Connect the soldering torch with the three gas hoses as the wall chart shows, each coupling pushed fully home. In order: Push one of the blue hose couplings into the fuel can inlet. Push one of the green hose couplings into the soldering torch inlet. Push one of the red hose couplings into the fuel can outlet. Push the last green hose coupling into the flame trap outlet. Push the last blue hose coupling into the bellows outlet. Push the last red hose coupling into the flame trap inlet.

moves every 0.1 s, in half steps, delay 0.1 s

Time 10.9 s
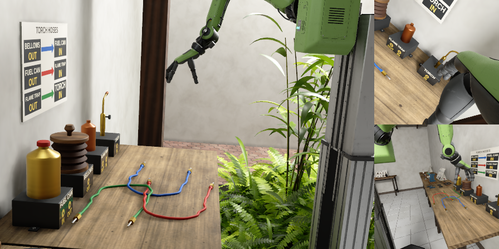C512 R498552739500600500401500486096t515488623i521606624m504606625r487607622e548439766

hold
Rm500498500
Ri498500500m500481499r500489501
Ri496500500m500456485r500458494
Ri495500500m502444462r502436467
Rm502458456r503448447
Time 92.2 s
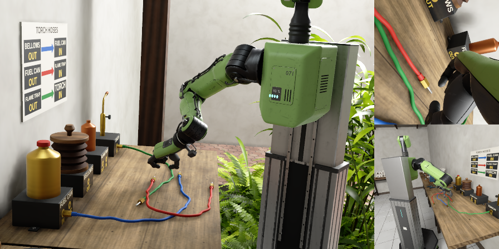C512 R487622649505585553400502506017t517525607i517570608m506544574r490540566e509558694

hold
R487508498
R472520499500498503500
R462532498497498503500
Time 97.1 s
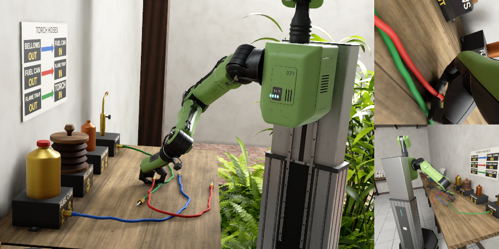C512 R477636648506588547400503507001t516532608i519552607m506544568r490540560e512565691

R498498504504496499500
R499492501510492496500m500500497r500501498
R496482496513486493500t502511493i503485491m500501498r500501498
R498474486513480493500t502507495i502488494m500501498
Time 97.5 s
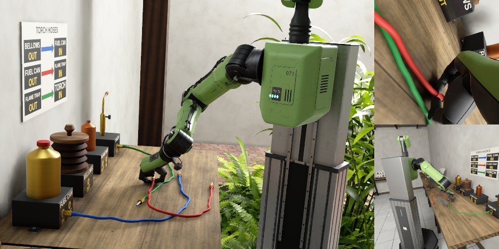C512 R476635648506586550400504505001t516532608i519552608m507544565r490541557e512565691

R494470473514472492500t502505496i502490495r500501499
R488468462514470489500r500502499
R483472447512468489500i502489494r500501500
R479476437509466489500t501506495
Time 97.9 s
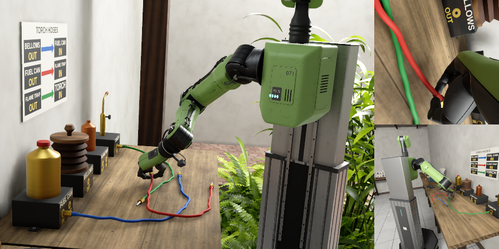C512 R474629643501581559402511487002t517532608i519552609m507545563r490543556e510567689

R475478427504464490500
R472482419502464490500
R470488413502464490500
R467492410502462490500
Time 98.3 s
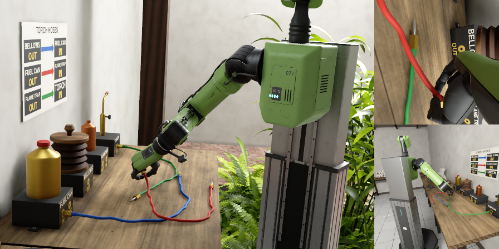C512 R469624628492578562409520463002t517532608i520552609m507545563r490543556e510577680

R465496409502462490500
R467498407502464490500t501507495i501488493
R467500407503464492500t501508494i502487492
R467502410503464492500t501510493i502486491
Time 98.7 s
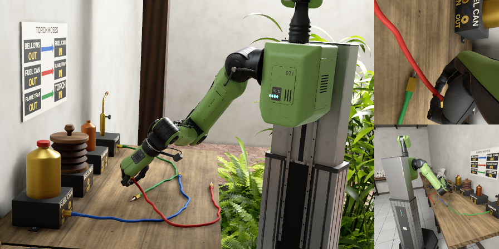C512 R461623609482579559424527441002t517532608i520552609m507545563r490543556e511591663

R467504413504464493500t502511492i503485489
R470506416507464493500t502513492i504483489
R469508419509464492500t502514491i504482488
R469508424512464492500
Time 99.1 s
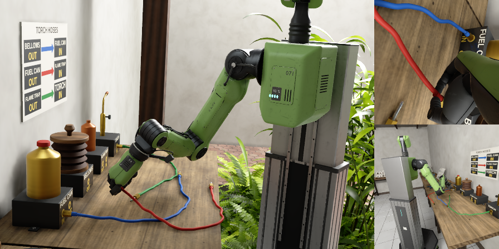C512 R453624590472578556444534424001t517532608i519552609m507545563r490543556e511598643

R471510431512466492500
R473512437514466492500
R473512446514468492500
R474512453516468490500
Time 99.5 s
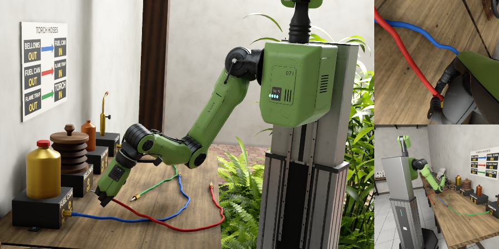C512 R446626575463575555468545417001t517532608i519552609m507545563r490543556e509599625

R477512464517472492500
R479512475514476492500
R485510487511484495500
R489508494509488495500t501510493i503486491
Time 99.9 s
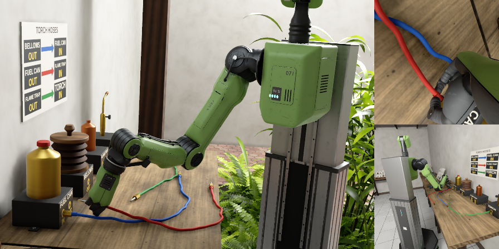C512 R440629567456571555488557418001t517532608i519552609m507545563r490543556e506596614

Rt501506495i502489493
hold
R500498500500500500500
hold
